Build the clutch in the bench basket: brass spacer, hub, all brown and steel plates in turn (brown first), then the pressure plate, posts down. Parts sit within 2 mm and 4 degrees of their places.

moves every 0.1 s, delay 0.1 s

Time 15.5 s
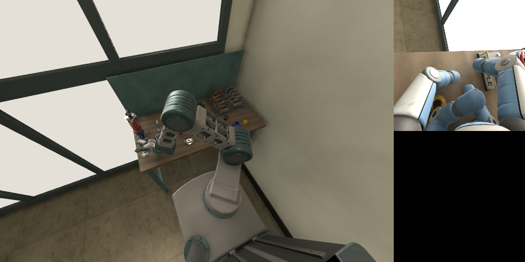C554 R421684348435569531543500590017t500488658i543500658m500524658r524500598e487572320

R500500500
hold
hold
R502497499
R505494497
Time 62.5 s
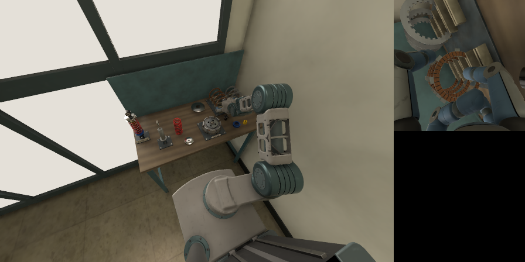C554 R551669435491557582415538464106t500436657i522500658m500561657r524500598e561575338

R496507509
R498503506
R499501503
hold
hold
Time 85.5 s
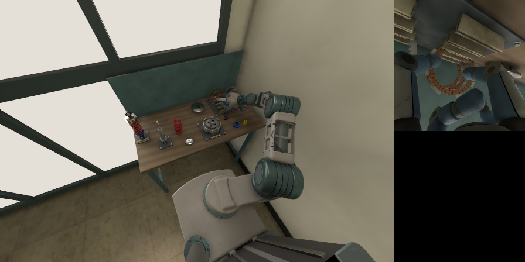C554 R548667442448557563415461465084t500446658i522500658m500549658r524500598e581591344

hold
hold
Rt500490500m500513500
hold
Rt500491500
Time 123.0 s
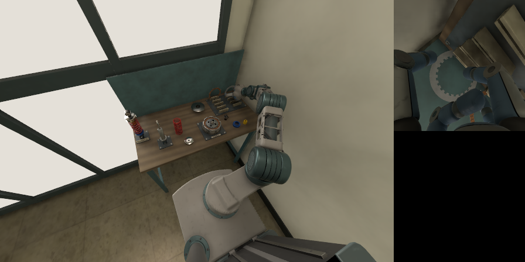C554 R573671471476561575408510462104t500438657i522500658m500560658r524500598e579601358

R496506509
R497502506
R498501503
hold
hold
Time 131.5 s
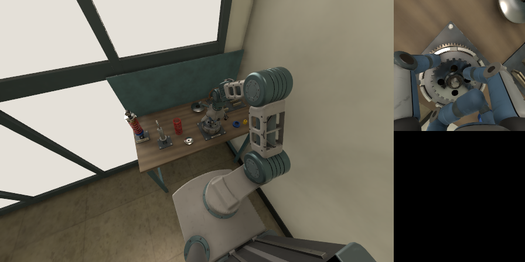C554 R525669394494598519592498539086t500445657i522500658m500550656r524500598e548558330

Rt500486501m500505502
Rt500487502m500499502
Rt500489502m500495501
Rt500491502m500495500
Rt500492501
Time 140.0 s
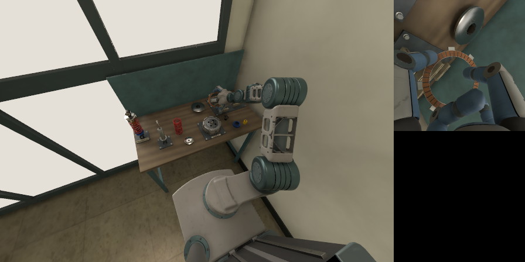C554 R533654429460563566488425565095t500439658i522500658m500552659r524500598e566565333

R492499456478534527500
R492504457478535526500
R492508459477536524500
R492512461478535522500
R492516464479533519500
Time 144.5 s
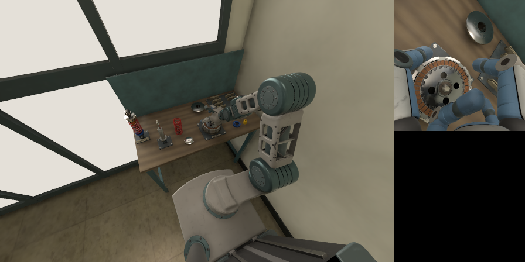C554 R525664396475578558591500541122t500430658i543500657m500571658r524500598e555555320

R480500544508496504500e494518530
R479505546505495503500e494522532
R480508544503495502500
R481510540502495501500
R483511533501496501500
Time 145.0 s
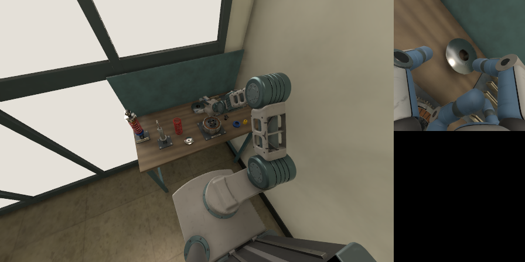C554 R513664421464567564587500549122t500430658i543500657m500571658r524500598e552565336

R489509523500497501500
R494506515
R497503507
hold
hold
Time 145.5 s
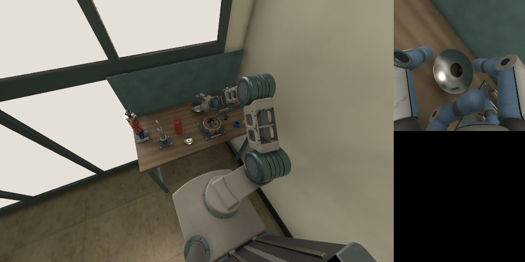C554 R508668432460567563585501553122t500430658i543500657m500571658r524500598e549571346

hold
hold
R498503503498499498500
R495507507496499497500
R491513513493499495500
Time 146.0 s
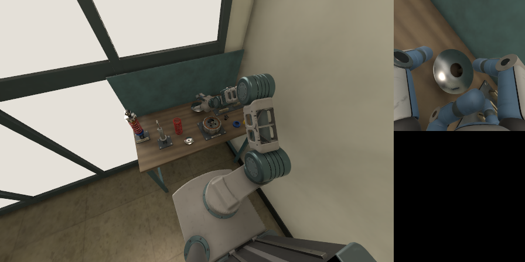C554 R508668432461567563585501553122t500430658i543500657m500571658r524500598e549571346

R490517516491499494500
R491518515492499495500
R493516511494500496500
R496512506
R497508503
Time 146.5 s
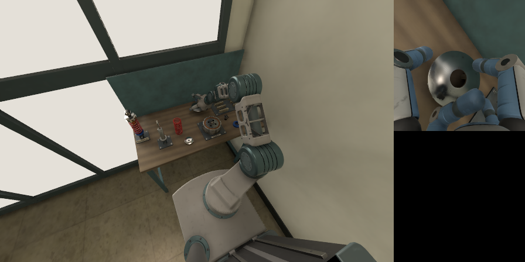C554 R503677439466578552584500554122t500430658i543500657m500571658r524500598e543577355

R500506502
R500503501
hold
hold
hold
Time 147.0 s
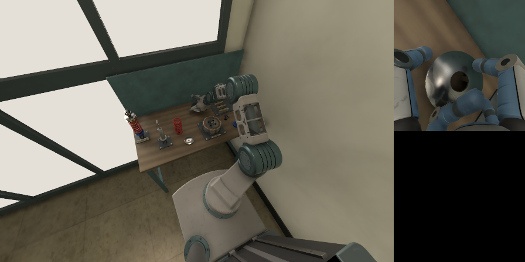C554 R503680440467579552584500554122t500430658i543500657m500571658r524500598e542579357

hold
Rt500508500m500482500
hold
Rt500507500m500482500
Rt500504500m500483499
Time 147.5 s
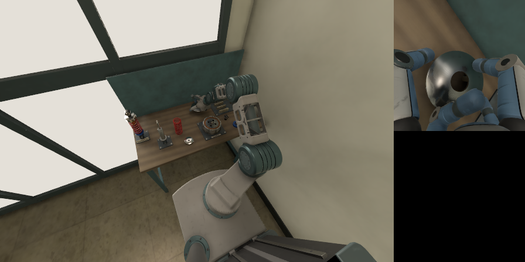C554 R503680440467579552584500554107t500435658i543500657m500560658r524500598e542579357

R499500500t500506500m500482498
Rt500510499
Rt500514499
Rt500518499
Rt500521498
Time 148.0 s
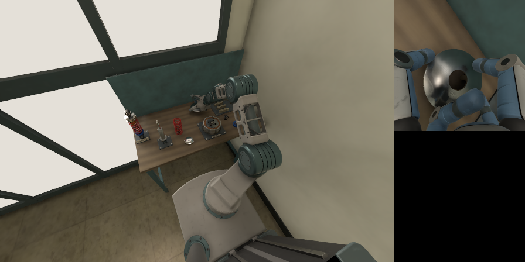C554 R502680440467579552584500554104t500434657i543500657m500557658r524500598e541579357

Rt500522498
hold
hold
R501498500
R501496500
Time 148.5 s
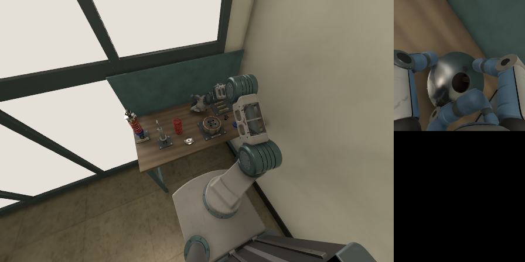C554 R502680440467579552584500554103t500441657i543500657m500563658r524500598e541579357

R500491500
R500485498
R503478492502500501500
R507474485505501503500
R512472475508502505500e516480469
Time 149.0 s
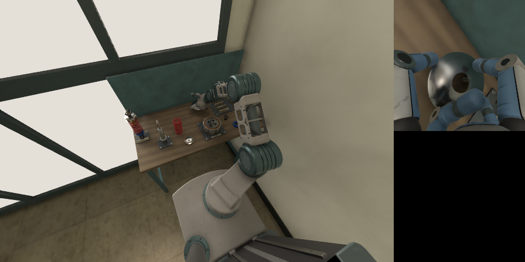C554 R503674438466578553584500554103t500442657i543500657m500564658r524500598e543575354

R516473467508503505500e518479462
R518473462507504504500e517477457
R518474460505504503500
R518474459502504502500
R519475459499504500500
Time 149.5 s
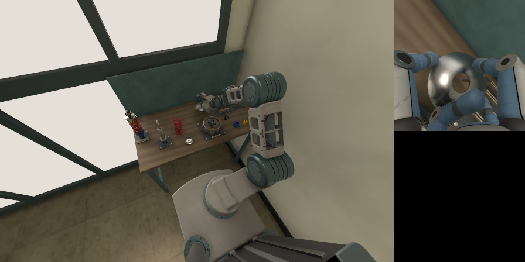C554 R511660422464568564587500549103t500442657i543500657m500564658r524500598e551563334

R519481460496504498500
R518490460494503497500
R518502462493503497500
R516512466492503497500
R513518473492503497500
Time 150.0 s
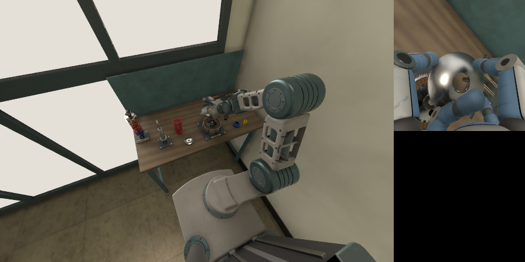C554 R521653400470572562590500543103t500442657i543500657m500564658r524500598e557553313

R509519481493502497500
R505515489
R502509496
R500504499
R500501500
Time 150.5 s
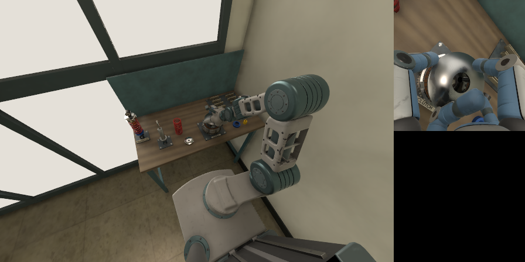C554 R525660391475578557592500540103t500442657i543500657m500564658r524500598e557552313

hold
hold
R500501500500501500500
R499503499
R499504499500501499500
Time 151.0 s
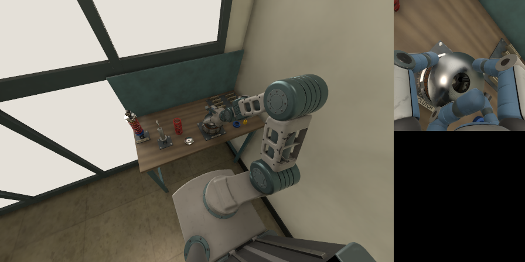C554 R526661391475579557592500540103t500442657i543500657m500564658r524500598e557553313

R499505500500501499500
R499505500500501500500
R500506499500501500500
R500505499500501500500
R500505500
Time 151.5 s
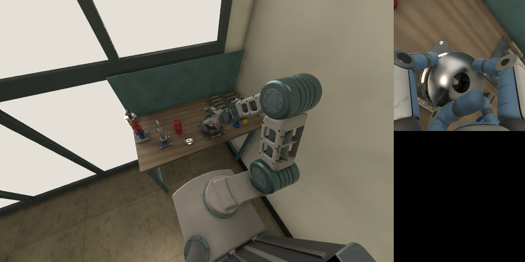C554 R525664391477579557593500538103t500442657i543500657m500564658r524500598e555554315

R500506500
R501506500
R500505499
R500505499
R500506500
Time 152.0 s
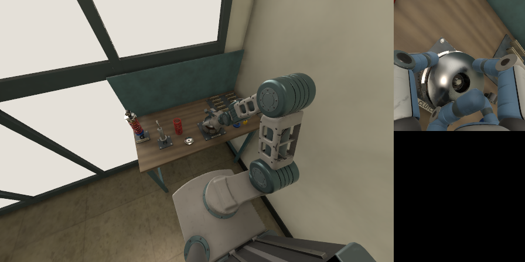C554 R525667391477579557593500537103t500442657i543500657m500564658r524500598e554555318

R500506500
R500504500e499505501
R500503500
hold
R500500500
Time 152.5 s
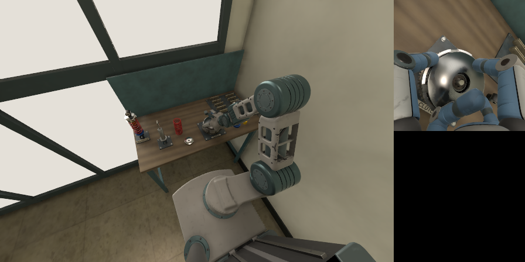C554 R525670391477579557593500537103t500442657i543500657m500564658r524500598e553557319

hold
hold
Rt500493500m500491500
Rt500488500m500513499
Rt500483499m500516498
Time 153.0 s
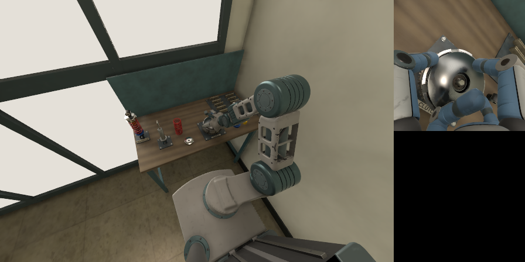C554 R525670391477579557593500537104t500441657i543500657m500564658r524500598e553557319

Rm500518497
Rt500500501m500509499
Rt500507501m500499500
Rt500508501m500494501
Rm500494501
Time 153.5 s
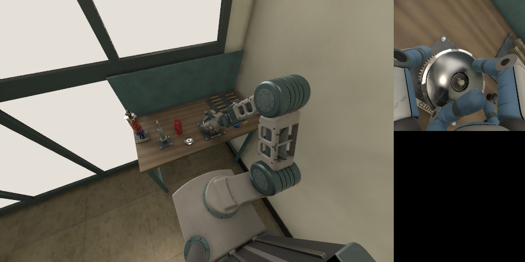C554 R525670391477579557593500537131t500429657i543500657m500579656r524500598e553557319

hold
hold
R501500501
R503500501m500499500
R503500501
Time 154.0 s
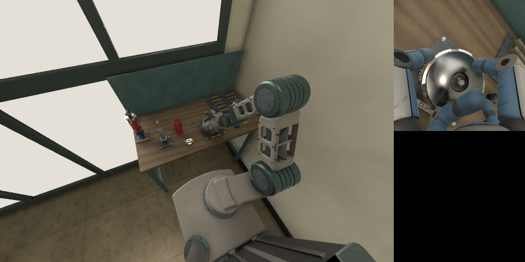C554 R525670391477579557593500537121t500433657i543500657m500573657r524500598e554557319

R502500501
R501500501
hold
R501500500
Rt500501500
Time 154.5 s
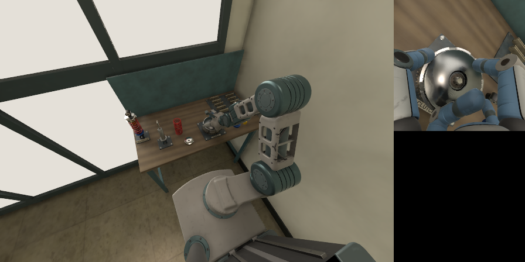C554 R526670391477579557593500538121t500433657i543500657m500573657r524500598e554557319

R499500499t500502501
R497500499
R497500499
Rt500499500
hold
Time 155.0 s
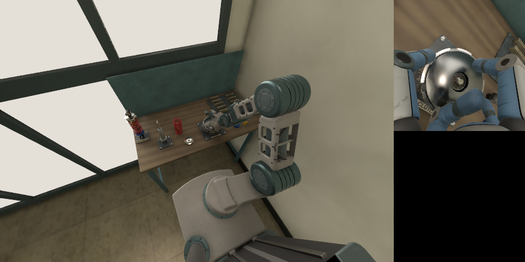C554 R526670391477579557593500537119t500435658i543500657m500573657r524500598e554557319

hold
R500497500
R500492499501500500500
R501482496502500501500
R503473493503500502500
